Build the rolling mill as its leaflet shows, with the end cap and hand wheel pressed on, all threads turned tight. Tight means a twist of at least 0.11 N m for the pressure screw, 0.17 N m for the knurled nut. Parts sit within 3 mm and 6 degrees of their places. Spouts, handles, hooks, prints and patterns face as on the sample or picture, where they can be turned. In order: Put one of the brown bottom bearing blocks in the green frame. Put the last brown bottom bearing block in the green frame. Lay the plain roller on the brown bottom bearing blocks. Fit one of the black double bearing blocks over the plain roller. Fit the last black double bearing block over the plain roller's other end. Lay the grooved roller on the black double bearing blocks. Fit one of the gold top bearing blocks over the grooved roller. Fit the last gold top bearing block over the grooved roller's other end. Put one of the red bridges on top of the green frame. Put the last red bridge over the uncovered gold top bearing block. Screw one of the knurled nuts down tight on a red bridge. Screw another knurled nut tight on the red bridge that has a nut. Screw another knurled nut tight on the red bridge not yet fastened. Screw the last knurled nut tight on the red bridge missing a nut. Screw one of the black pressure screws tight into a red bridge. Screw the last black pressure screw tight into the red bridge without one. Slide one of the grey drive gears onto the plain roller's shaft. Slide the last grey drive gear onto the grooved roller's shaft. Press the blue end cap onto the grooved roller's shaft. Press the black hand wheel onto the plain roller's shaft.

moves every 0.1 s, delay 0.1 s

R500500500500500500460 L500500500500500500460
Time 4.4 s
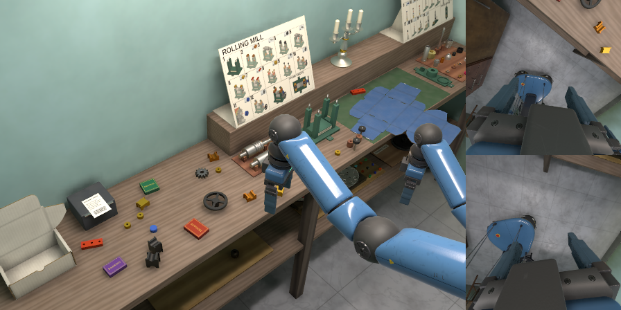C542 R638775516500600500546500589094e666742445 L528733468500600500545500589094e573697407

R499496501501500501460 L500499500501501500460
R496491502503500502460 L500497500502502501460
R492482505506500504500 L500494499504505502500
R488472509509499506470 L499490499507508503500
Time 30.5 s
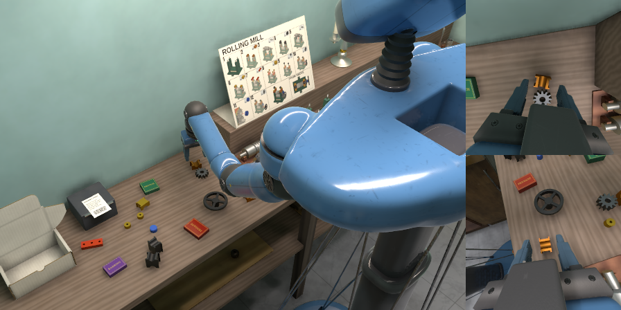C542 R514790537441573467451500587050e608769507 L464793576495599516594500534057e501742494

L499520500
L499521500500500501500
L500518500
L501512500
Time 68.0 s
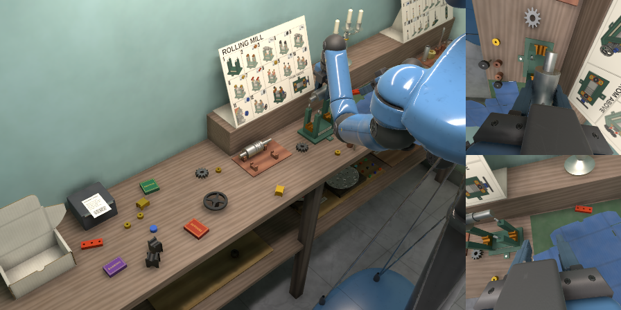C542 R629763645457573553577500564050e676768553 L584760630498599512436489576041e591734549

L503505499493500499500
L500501497496500500500
hold
L500497499
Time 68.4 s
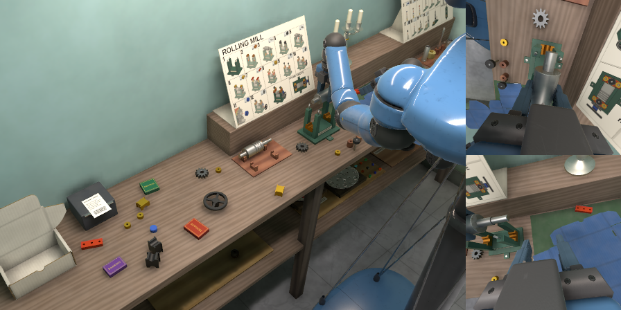C542 R629763645457573553577500564050e676768553 L587764630500600500436500577041e591727553

hold
hold
L500500499
L500505498499500501500
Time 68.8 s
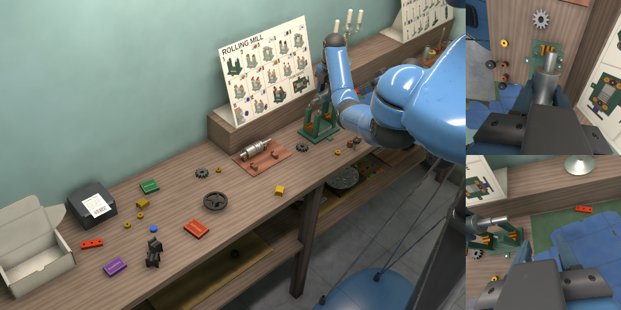C542 R629763645457573553577500564050e676768553 L587764630499600500436500577041e591727554

L500514498498500502500
L501520499498500503500
L501523499497500504500
L501524499497500504500
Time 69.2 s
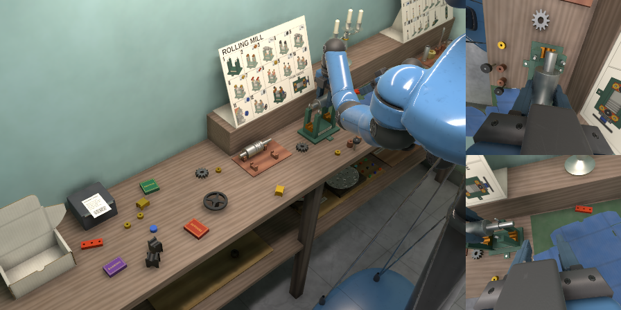C542 R629763645457573553577500564050e676768554 L586772630497600497436500577041e592728553

L500523499498500503500
L501521499
L501515499
L501510499
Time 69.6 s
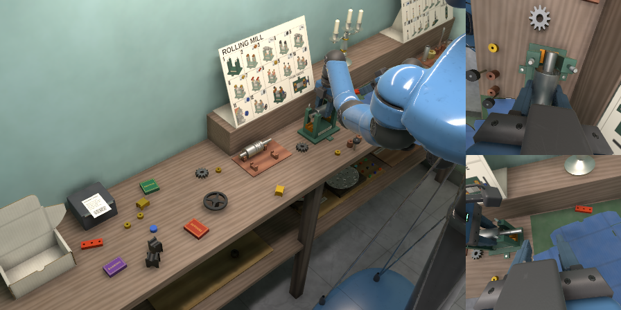C542 R629763645457573553577500564050e676768554 L587784630493600494436500577041e593727554

L501505500
L501501500
L501498501
L502498500
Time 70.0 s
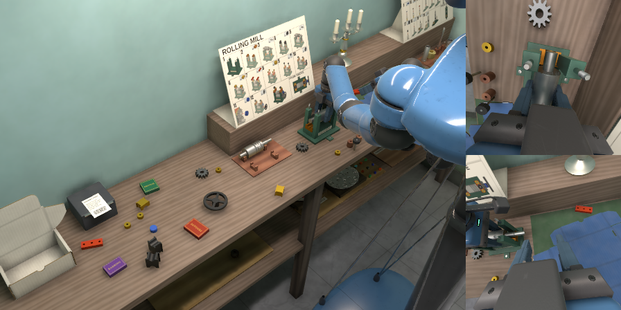C542 R629763645457573553577500564050e676768554 L587788630493600494436500577041e593727554

L501498500502500499500
L501500500503500497500
L501501499503500496500
L501502499503500496500
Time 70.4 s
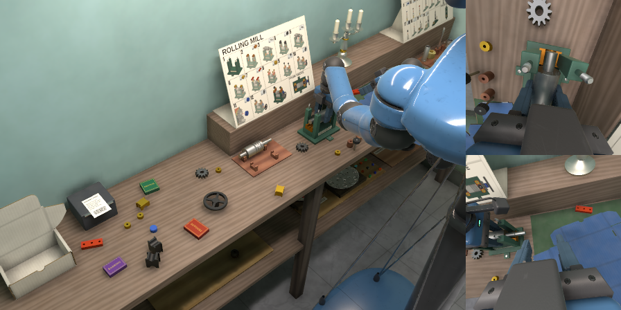C542 R629763645457573553577500564050e676768554 L587790630495600496436500577041e593728553

L500504499502500497500
L500504499502500498500
L500502499
L500500499
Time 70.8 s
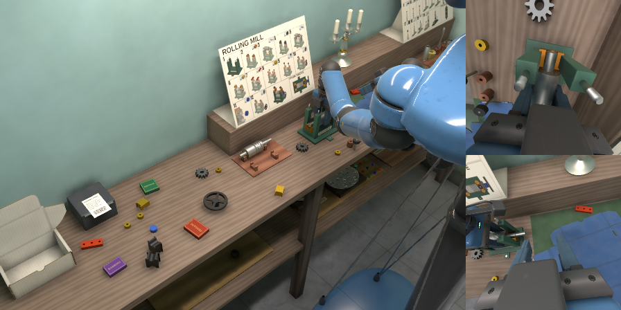C542 R629763645457573553577500564050e676768554 L587793630500600500436500577041e592732550

L500498499
hold
hold
L500501499500500500513
hold
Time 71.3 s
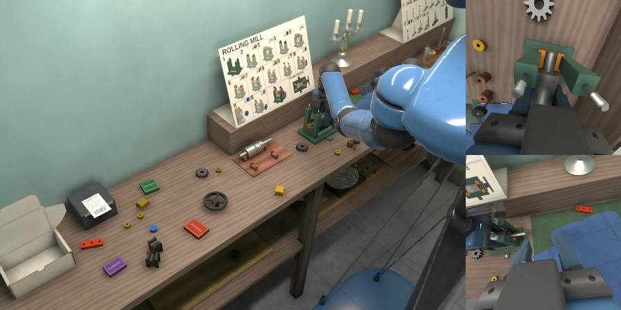C542 R629763645457573553577500564050e676768553 L587793630499600500436500577041e592732550

hold
hold
hold
L500500500
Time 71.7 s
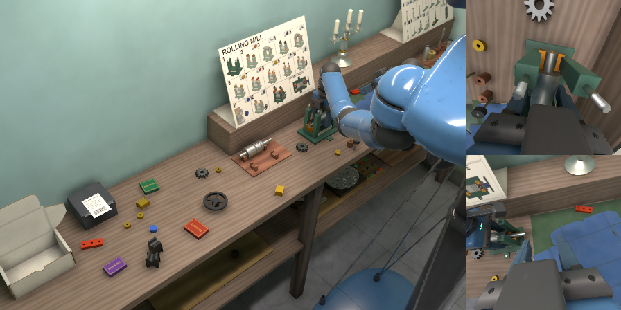C542 R629763644457573553577500564050e676768553 L587793630499600500436500577054e592732550

L500498500
L500494500
L500486500
L501475500
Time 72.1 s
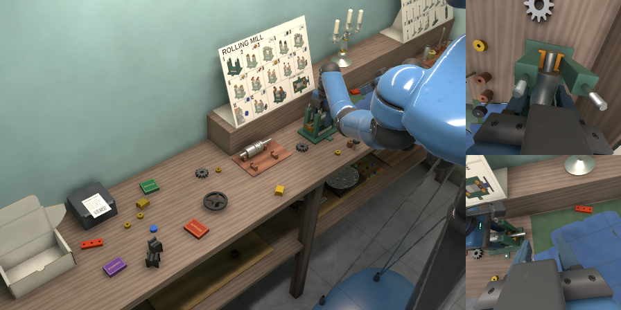C542 R629763644457573553577500564050e676768553 L587792630499600500436500577054e592732550

L501464500
L500454500
L498453498502500500500
L495459496505501500500
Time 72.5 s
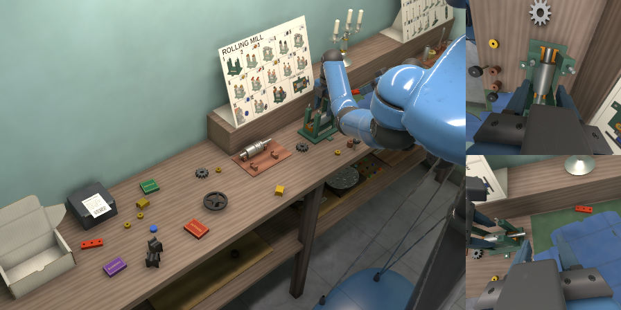C542 R629763645457573553577500564050e676768553 L587777630499600500436499577054e592730551

L489470491509503501500
L482481485512505503500
L474490477513507505500
L467494470513508506500
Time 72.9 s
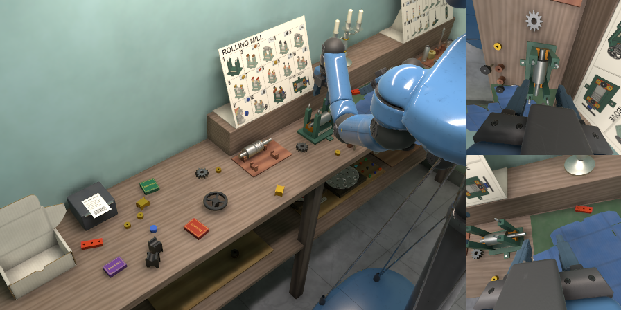C542 R629763645457573553577500564050e676768554 L582763627498599514440488579054e590737546

L463496465512509507500
L461496463509510509500
L460496463507510510500
L460496463505509510500
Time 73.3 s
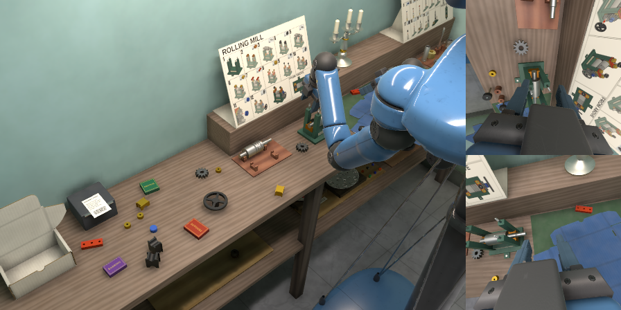C542 R629763644457573553577500564050e676768554 L566760612490594532454467582054e585752529

L460496462503509510500
L460495461502509511500
L460495461501508512500
L460496461500508512500
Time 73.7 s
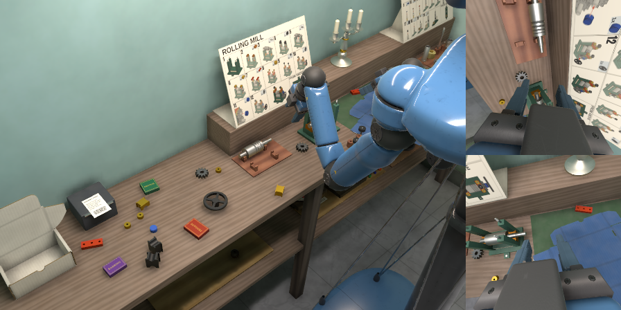C542 R629763645457573553577500564050e676768554 L549758595481589541472455585054e581759516

L460497461498508512500
L460497461497507512500
L460498461497507512500
L461499460495508511500
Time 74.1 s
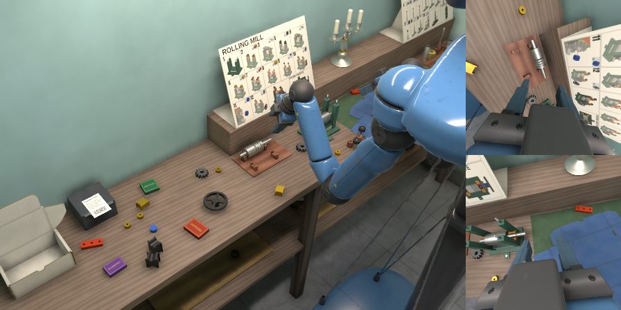C542 R629763644457573553577500564050e676768554 L531756577470586542491453588054e578763505

L461500459493508510500
L460500460493507510500
L461500460492507509500
L461500459491508508500
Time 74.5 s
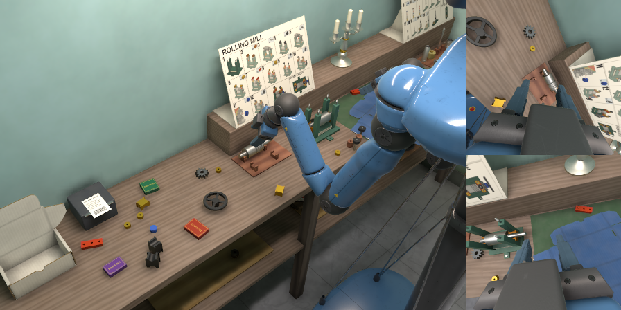C542 R629763644457573553577500564050e676768554 L513756559462584539509461592054e575764497

L461500459490508507500
L462501460490508506500
L463503460490508504500
L463507460490508501500
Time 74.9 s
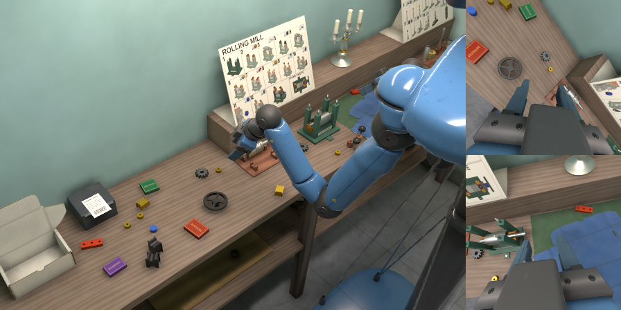C542 R629763644457573553577500564050e676768554 L496756541458585533524476594054e569763493

L465512461490509498500
L466516462490509496500
L467519462491509494500
L467520462492510493500
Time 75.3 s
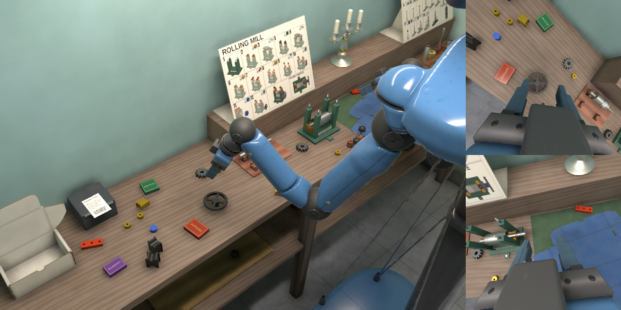C542 R629763644457573553577500564050e676768554 L480761524464590525537489592054e559760489

L467520462494510493500
L468520463496510494500
L467520463497510497500
L465519464498510501500
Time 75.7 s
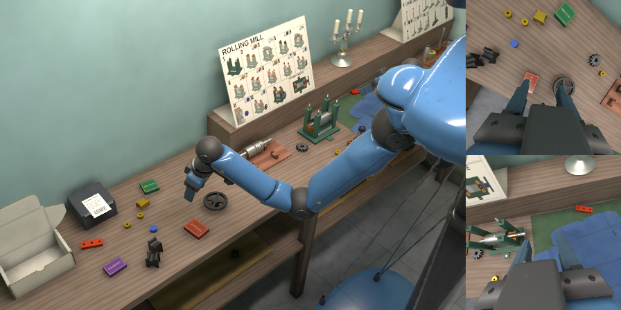C542 R629763644457573553577500564050e676768554 L466771507478595521550492586054e547755484

L465519464499510503500
L465519464499510504500
L466518466499509505500
L469517469499508505500
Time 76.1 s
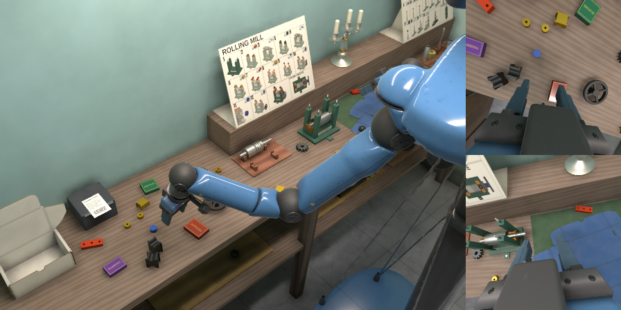C542 R629763644457573553577500564050e676768554 L450780490479595523563495577054e538748477

L476513475499507504500
L483508484499505503500
L491504492
L497501497
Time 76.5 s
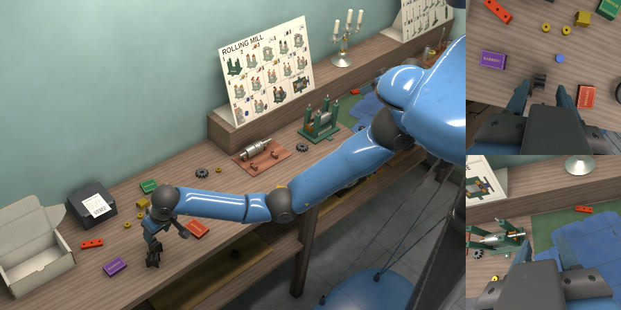C542 R629763644457573553577500564050e676768553 L439786479477594525572499570054e531742472

hold
hold
hold
hold
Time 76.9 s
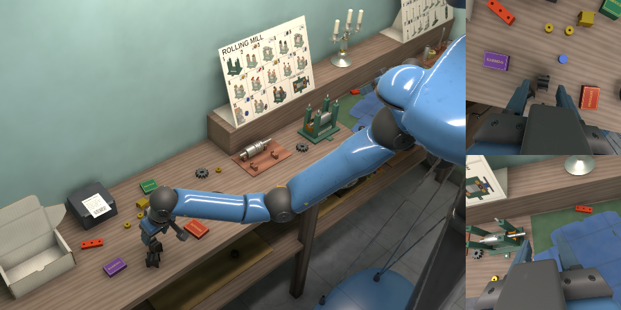C542 R629763644457573553577500564050e676768554 L438786478477594524572500570054e531742471

L500500500500500500482
hold
hold
hold
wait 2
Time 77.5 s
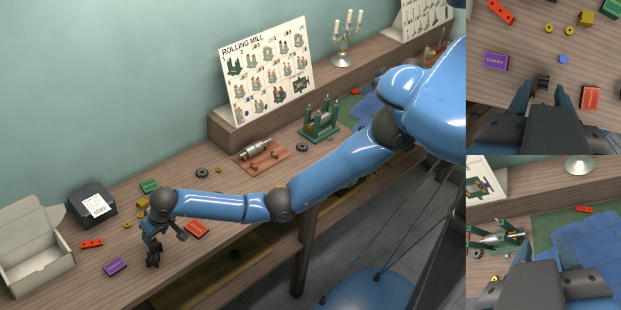C542 R629763644457573553577500564050e676768554 L438786478477594524572500570041e531742471

L500500500
L500503501
L500508502
L500516502
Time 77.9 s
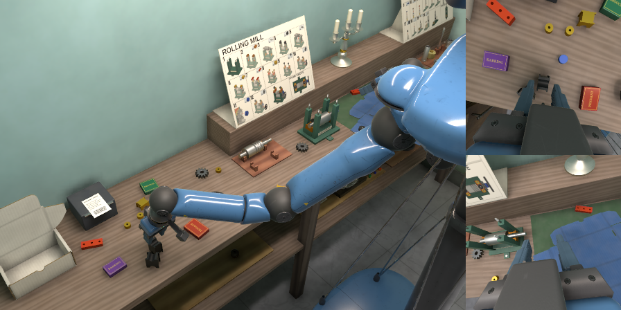C542 R629763644457573553577500564050e676768553 L438787479476594524572500570036e531742471

L499520501
L500520501
L500517500
L500511500
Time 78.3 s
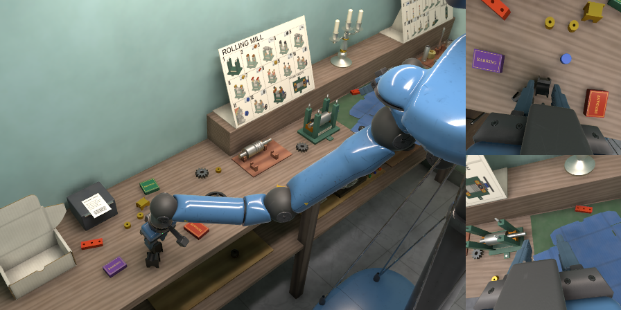C542 R629763644457573553577500564050e676768554 L438795479477594524572500570036e531742472

L500505500
L500502500
hold
hold
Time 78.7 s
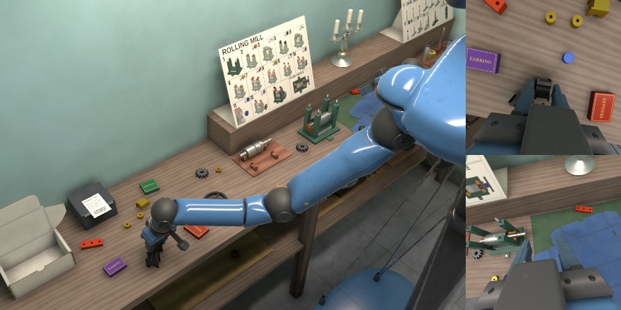C542 R629763644457573553577500564050e676768554 L438798479477594524572500570036e531742472

L500499500500500500464
hold
hold
hold
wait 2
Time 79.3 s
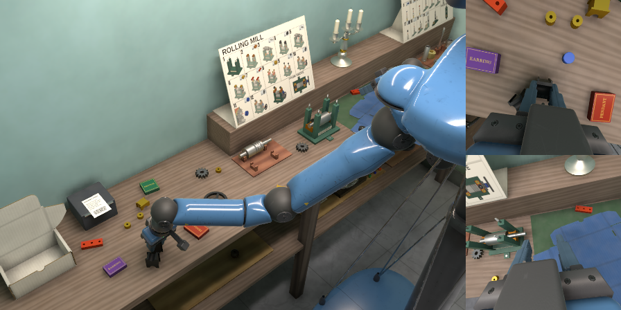C542 R629763644457573553577500564050e676768554 L438798479477594524572500570026e531742472

R501500500
R504500503 L501496500
R507500506 L501490500
R512500510 L504480504
R517500513 L510472510
